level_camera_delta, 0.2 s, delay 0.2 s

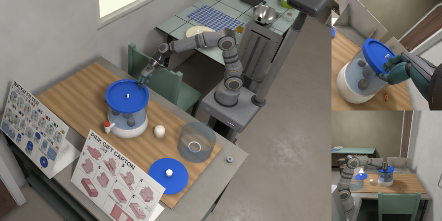R 4 1090 1113, -16 96 -22, -72 -27 -64, 8, tips 15 30 104, 21 50 105, 7 50 105. Base. Camera 1317, 9 75 66, 99 -11 0

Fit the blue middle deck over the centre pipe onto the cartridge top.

R503504497495501501492t502521491i499492497m497488494 B500500500
